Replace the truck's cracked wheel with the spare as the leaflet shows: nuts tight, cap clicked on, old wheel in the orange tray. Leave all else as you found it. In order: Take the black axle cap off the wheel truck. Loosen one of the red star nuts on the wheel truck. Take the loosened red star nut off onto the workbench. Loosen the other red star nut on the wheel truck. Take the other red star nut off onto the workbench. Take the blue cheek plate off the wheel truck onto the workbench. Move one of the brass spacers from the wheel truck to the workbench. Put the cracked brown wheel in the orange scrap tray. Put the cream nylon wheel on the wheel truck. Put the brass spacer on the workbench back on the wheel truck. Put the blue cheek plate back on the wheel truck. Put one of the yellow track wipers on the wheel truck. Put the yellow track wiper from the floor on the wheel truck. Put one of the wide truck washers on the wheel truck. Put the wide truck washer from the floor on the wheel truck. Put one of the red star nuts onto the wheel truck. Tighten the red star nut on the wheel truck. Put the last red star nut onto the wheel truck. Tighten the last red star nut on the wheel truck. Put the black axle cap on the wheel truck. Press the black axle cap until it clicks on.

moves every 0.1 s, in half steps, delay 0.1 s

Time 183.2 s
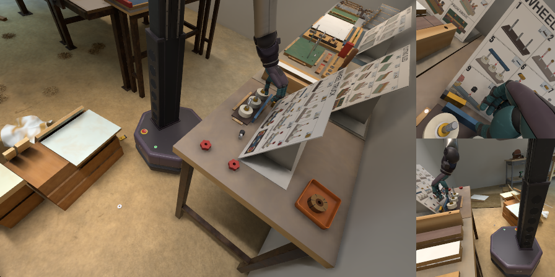C552 R589630417500600500584500445021t515529625i521565625m504564625r488565621l472567609e527504399

R498518502
R497536504
R497550504e497558492
R498548502e499554494
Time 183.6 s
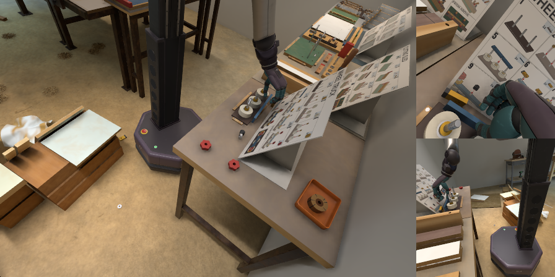C552 R589633417500600500584500445021t515529625i521565625m504564625r488565621l472567609e527506399

R496540501e499546496
R496528499e500530498
Re502518500
R498506500
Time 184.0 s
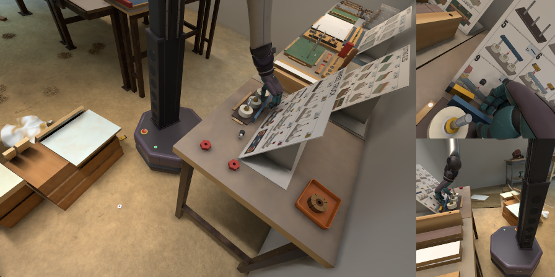C552 R589640417499600500584501445021t515529625i521565625m504564625r488565621l472567609e527514398

hold
hold
hold
Rt500506500i500495500m500495500r500496500l500495500
hold
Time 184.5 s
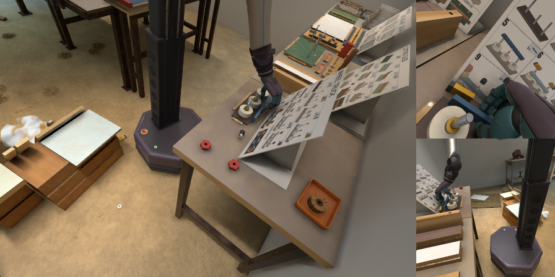C552 R589641417500600500584500445020t515529625i521565625m504564625r488565621l472567609e527515398

Rt500506500i500495500m500495500r500496500l500494500
Rt500505500i500494500m500495500r500496500l500494500
Rt500500499i500495500m500495500r500496500l500494500
Rt500499500i500494500m500494500r500496500l501494500
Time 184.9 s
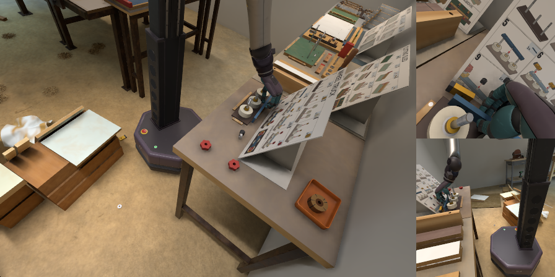C552 R589640417500600500584500445008t515535625i521558626m504558626r488559621l472559609e527515398

Rt501507498i500497499m500498499r500493500l501495500
R498500502t502519494i499493497m501497498
Rt503529489i499489495m501496497r500495499
Rt503531486i499487494m501494496
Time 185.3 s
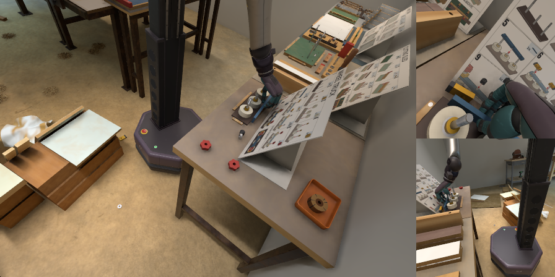C552 R589641417500600500584500445005t515535624i521556625m504556626r487556623l473553609e527515398

Rt503529487i499486494m500493496r501494497
R498496500500502498500r501493497
R498490502t503528488i500485494m500492497
R498482502r501494497
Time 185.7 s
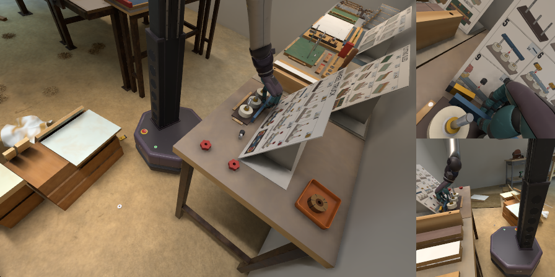C552 R589641417500600500584500445004t515537624i520557626m504556625r487555622l473553609e527515398

R498472502
R498458500
R498444500
R498432500
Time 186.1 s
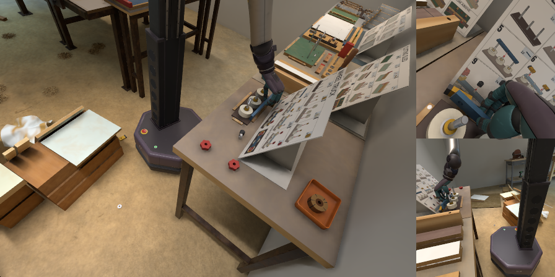C552 R589636417500600500583500445004t517537624i522557626m504556625r488554621l473553609e527512398

R498424500
R498422500t500528488i497484493r500499500e492426513
R498424502e490428515
R498428502t501527488m501490495
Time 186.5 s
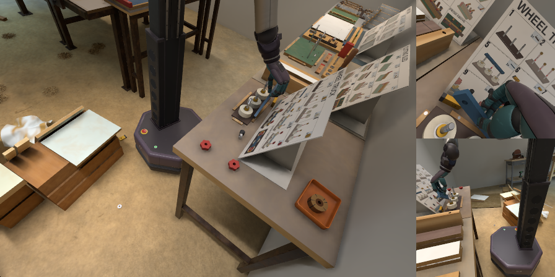C552 R589624417501600500583500445004t515538624i521557626m504558627r488551620l473553609e526500399

R498434502
R498448502
R498464502t505526488
R498480500
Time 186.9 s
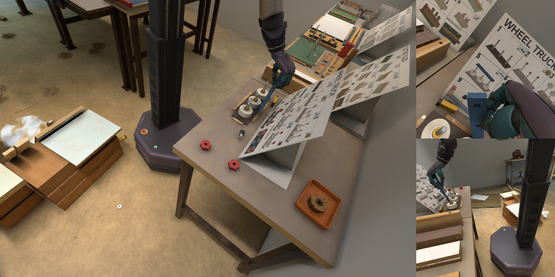C552 R589614417501600500583500445003t512539624i520557626m504556626r488551620l473553609e524489402

hold
hold
R498496502
hold
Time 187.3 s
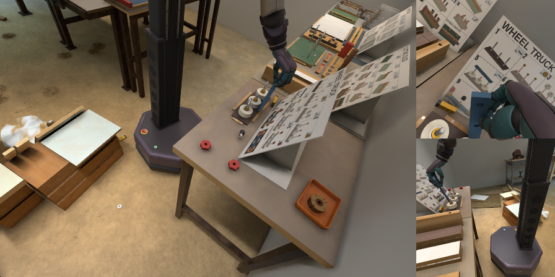C552 R589613417500600500583500445002t512539624i520557626m504556626r488551620l473553609e524487403

Rt507524489i500483493m500491495
R498490498502500498500
R497480493507500495500
R496468489513500492500
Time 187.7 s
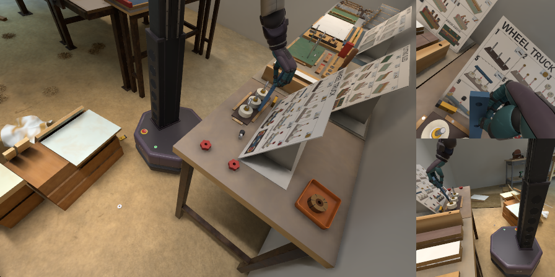C552 R589612417501600501583500445002t513539624i520557626m504556626r488551620l473553609e524487403

R494460485518500488500
R488458474518500488500
R479462461516500490500
R467468447513500492500
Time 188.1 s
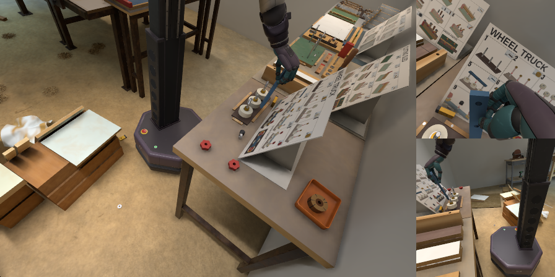C552 R588606415507599510583500445002t513539624i520557626m504556626r488551620l473553609e515484401

R461470438511498494500
R454476431507496495500t507524489
R448482428505494497500
R444488425503494496500
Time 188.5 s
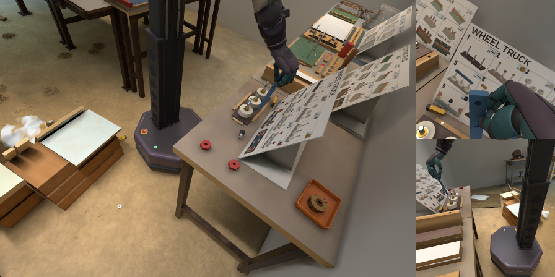C552 R582602404510598516584500446002t513539624i520557626m504556625r488551620l473553609e501481399

R443492423502492498500
R442496425502490500500
R444496425500490500500
R444498425500490500500
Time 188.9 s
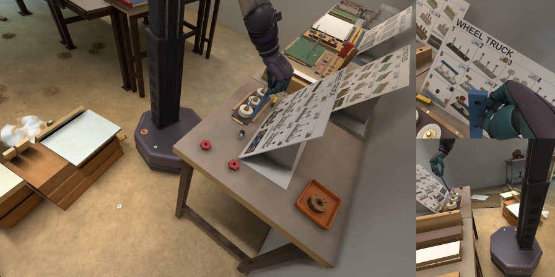C552 R572601391510598518587500450002t514539624i520557626m504556625r488551620l473553609e488482399

R444498425500488500500
R442498427500486500500
R439498431500484500500t507524490i499482492
R439500434500480500500e458526498
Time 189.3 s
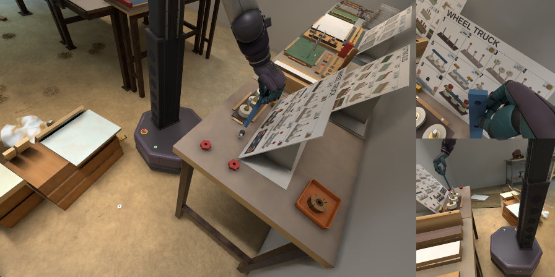C552 R563602378509598519590500457002t514539624i520557626m504556625r488551620l473553609e479485398

R439502436500478500500e460528498
R438504440500476500500e466532497
R436504442498472500500t505525489m501494497e468536495
R437504444498472500500e475536494
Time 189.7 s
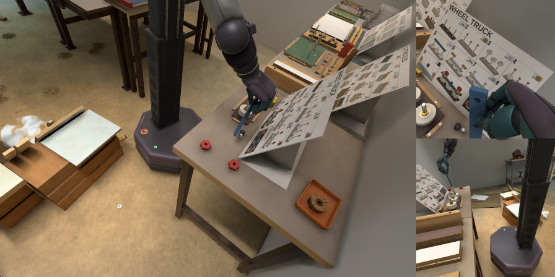C552 R552603367506598520595500469002t516538624i518558626m504554624r488551620l473553609e471490398

R441504449500472500500e483536493
R450504456500476500500e489532494
R460502468500482500500e495524495
R475500480500488500500
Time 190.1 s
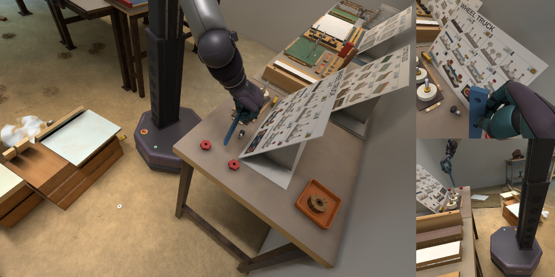C552 R542604359503598521599500485003t516538624i518557626m504554625r488551620l473553609e467496397

R485498490
Rt503525489i502481492
hold
hold
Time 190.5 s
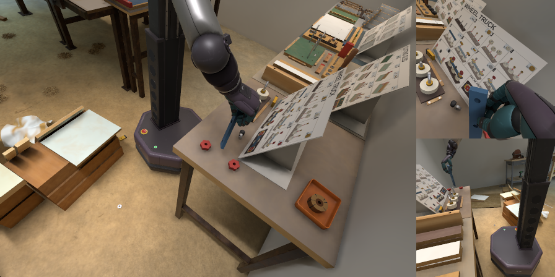C552 R539605357503598521599500489003t516538624i521557626m504555625r488551620l473553609e466498397

hold
Rt506524490l500498500
R503496505
Rt510521491i495482492m500495498
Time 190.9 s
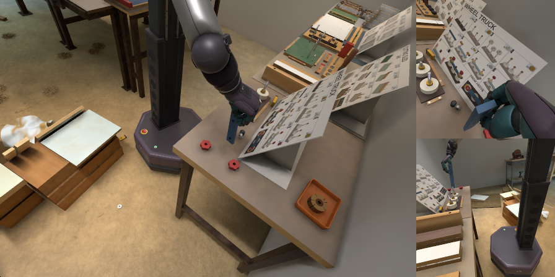C552 R539605357503598521599500489000t511543623i524556626m504552623r488551620l473552609e466498397

hold
R501494504
Rt509523490i501476490m500499500
Rt506523489i503474489m500503502
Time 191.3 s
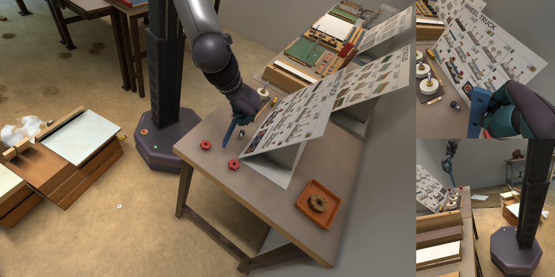C552 R540605357503598521599500489000t515541624i516560626m504548622r488551620l473551609e467498397

Rt504522490i501476490m500499500
hold
Rt508521491i495480491m500498499
Re502502502
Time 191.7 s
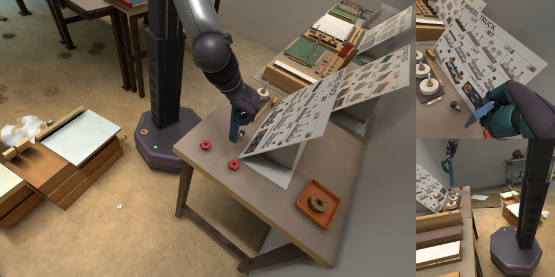C552 R540604357503598521599500489000t513543623i529554626m504550623r488551620l473551609e467497397

Rt505524488i491486494m500497498l500502500e501504504
R500494502e499506506
Re499508508
Rt507522489i494482492m501495498l500498500e499510510
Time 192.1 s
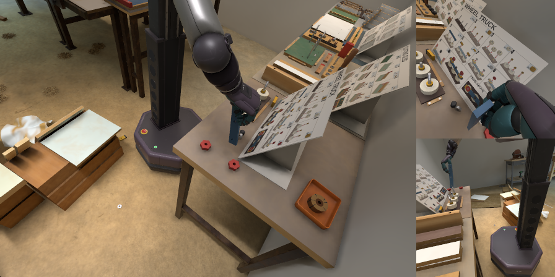C552 R540604357503598521599500489000t511545622i526557627m503551623r488551620l473553609e467498398

Re499512510
Re498512512
Re500514512
Re500516514
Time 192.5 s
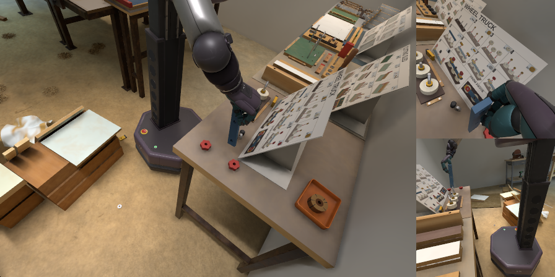C552 R540604357503598521599500488000t512545622i525558627m504551624r488551620l473551609e466500399

Re500518514
Re500518514
Re500518514
Re502516512
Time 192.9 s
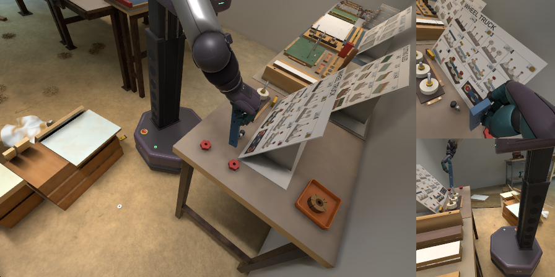C552 R540604357503598521599500488000t512545622i525557627m504551624r488551620l473551609e466503402

R502496502e503514510
R500498502t506522490e501512508
Re501510506
hold
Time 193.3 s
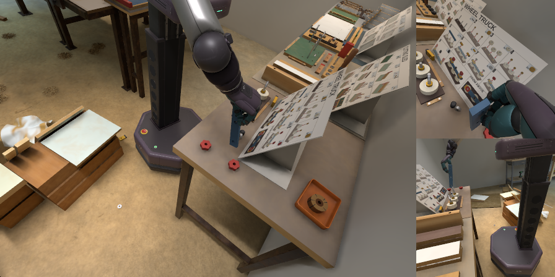C552 R540604357503598521599500488000t512545622i525557627m504551624r488551620l473551609e466505404

hold
hold
hold
R496500499500508500500
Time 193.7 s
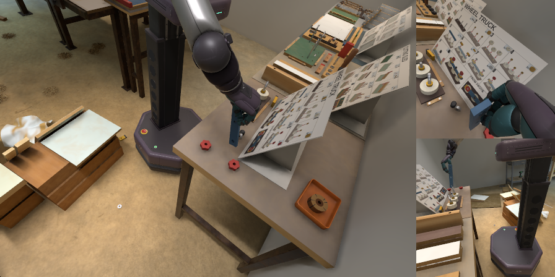C552 R540604357503598521599500489000t511545623i525558627m504552624r488551620l473551609e466506404

R492504499500518500500
R486510496500532500500
R483516493500542500500
R479518491498546500500
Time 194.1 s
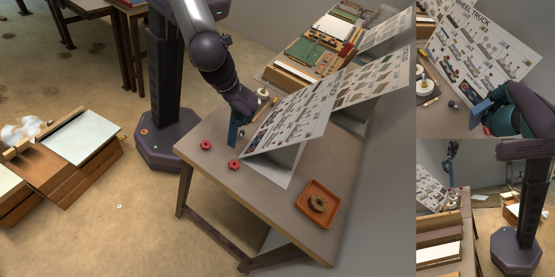C552 R539606356505598521597500477000t511545623i525558627m504552624r488551620l473551609e465505405

R479520491498548500500
R479520493498548500500
R481520493500548500500
R483516493500546500500
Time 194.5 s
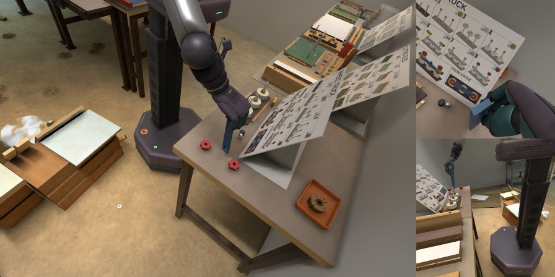C552 R535610354510598518587500451000t511545623i525558627m504552624r488551620l473551609e462503408

R483514493500544500500t505521489
R485512494500536500500
R488508496498528500500
R492504497498518500500
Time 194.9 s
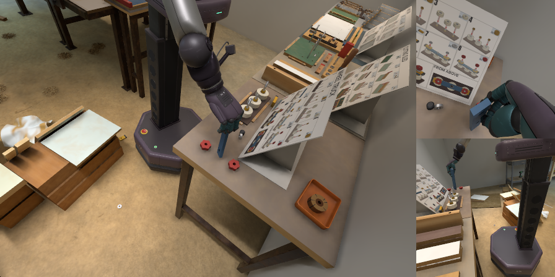C552 R533613353515598515572500431000t511545622i525557627m504552624r488551620l473551609e462501409

hold
hold
hold
hold
R504498525492506503500
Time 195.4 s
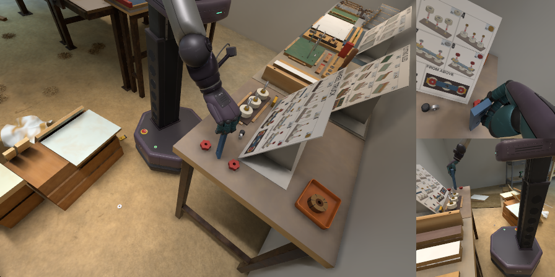C552 R532614352516598514568499427000t511545622i525557627m504552624r488551620l473551609e462501409

R509500546485514506500
R517504565478520509500
R522508572474522512500
R530514573473522516500
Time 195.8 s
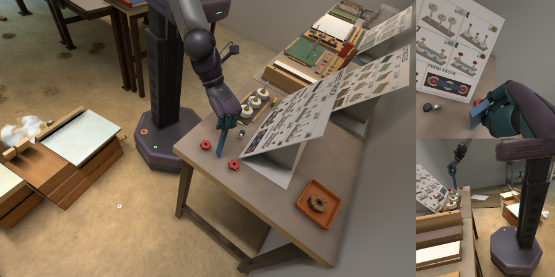C552 R533614357513599506563496423000t511545622i525557627m504552624r488551620l473551609e463498411

R536520574473520520500
R534526570472514524500e602498478
R533532567472506528500
R527540563471498530500
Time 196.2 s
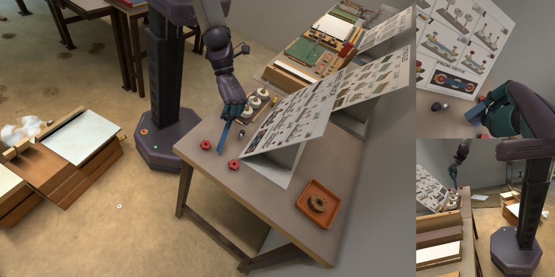C552 R539618368503599489554489417000t511545622i525557627m504552624r488551620l473551609e475495409

R522544560473494530500
R516550555473490532500
R513552550475488533500
R508554546477488533500
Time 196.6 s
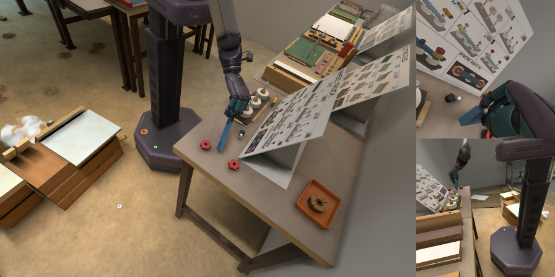C552 R542625378486595473558486420000t511545622i525557627m504552624r488551620l473551609e493500403

R500554540477488533500e594574479
R495554538477486533500t504520490i494482493
R489552533479486531500
R486548526482486530500
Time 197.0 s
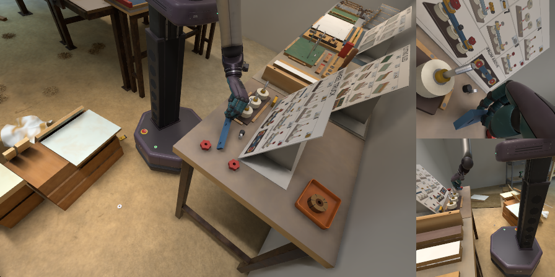C552 R543635384470586459567488426000t511546622i525558627m504552624r488551620l473551609e509512399

R483544522484488526500
R486528514489490519500i498478491
Rt503520491
hold
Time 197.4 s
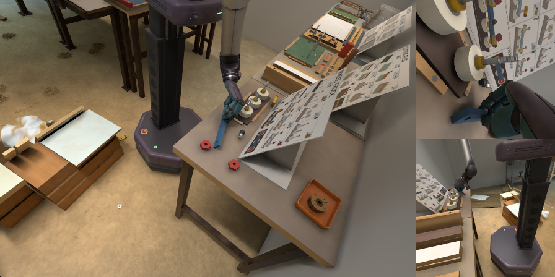C552 R540642387461576448574492433000t512545622i522561628m503550623r488551620l473551609e520523399

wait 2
R496500501
R494498501t502519490
R490496503
R488496502
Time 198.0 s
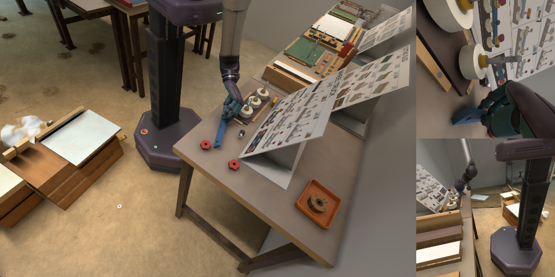C552 R540642388460575447575493434000t512546622i524560627m504551623r488551620l473551609e521523399

R488498500
R488500500
Rt501520491
R494502501
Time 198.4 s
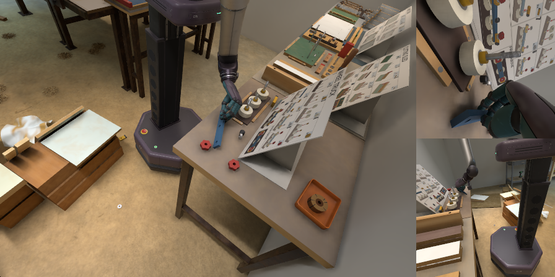C552 R538642388460575447575493434000t512545622i524559627m504551623r488551620l473551609e520523398

hold
Rt507522489i496480492
hold
Rt505521489
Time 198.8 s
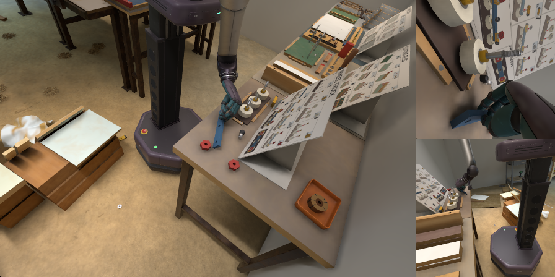C552 R538642388460575447575493434000t512545622i524559627m504551623r488551620l473551609e520523398

hold
hold
Rt502511496i497490497m501498499
Rt500500501i500499500m500499500
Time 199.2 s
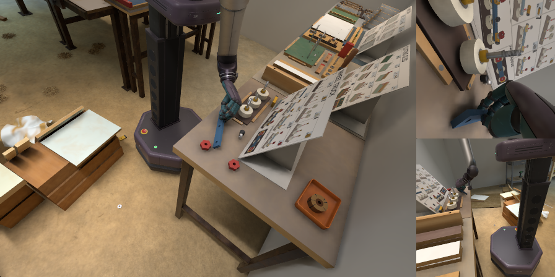C552 R538642388460575447575493434000t512546622i525559627m504551624r488551620l473551609e520523398

R500498500t500498500i500502500m500502500r500502500l500502500
Rt500496500i500503499m500504500r500505500l500505500
R502494498t500489500i500508498m500510500r500509500l500516500
R504492499t501476501i498518497m499522501r500520501l500523500
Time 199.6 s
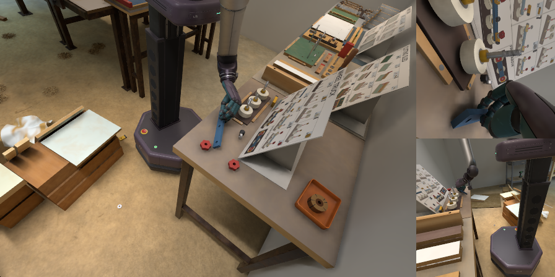C552 R538642388460575448575493434000t512544623i525563627m504553623r488553620l473553609e520523398

R510484499t502476502i497519497m500521502l500519500
R514478500i496512498m501515501r500512501l500512500e499482506
R512468498495502503500i498501500r500508500l500507500e505476509
R507460493491500509500t501497500i499496501e510472514
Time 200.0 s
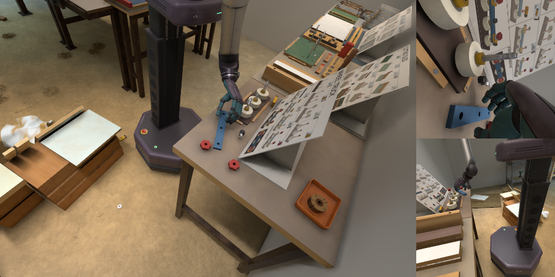C552 R539640387460575448574493434045t514519624i522583624m504576625r488573621l472576610e520521399

R499456490492494511500i500496501e502458514
R496458487503484508500
R493472481524466499500
R489490476548450489500i500499500
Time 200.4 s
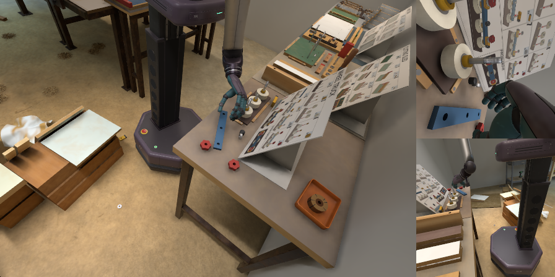C552 R540633386458572444577495436047t515516624i521579625m504578625r488578621l473580610e520514401

R485504476563442483500e331424506
R485510478567440483500e306458500
R485512480565442483500
R485514480563442485500
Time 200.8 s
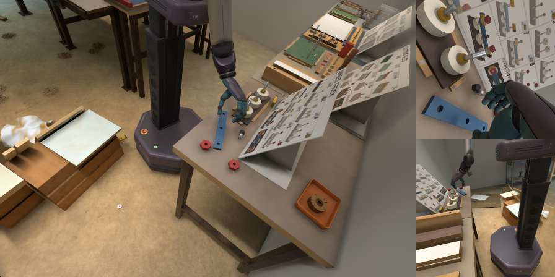C552 R540634382480589460592504462047t515516624i521578625m504578625r488578621l473580610e497502403

R481514475561444485500
R480512471557448486500e297656503
R483506475540466488500e368624507
R492500487522482491500
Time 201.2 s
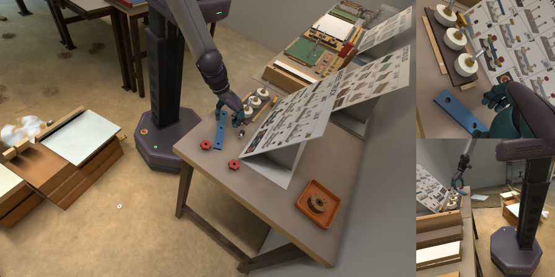C552 R539637380496599490600504496047t515516624i521578625m504578625r488578621l473580610e461516402

R498498498509494495500
hold
hold
hold
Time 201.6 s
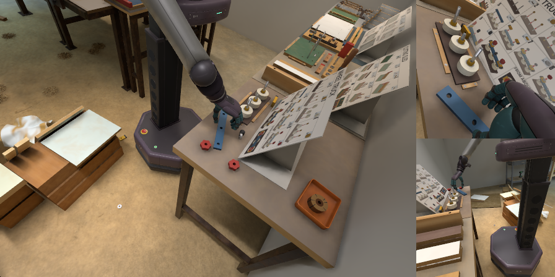C552 R538637378500600500600500504047t515516624i521578625m504578625r488578621l473580610e453525403

R497516504
R495530505
R495540505
R495538503
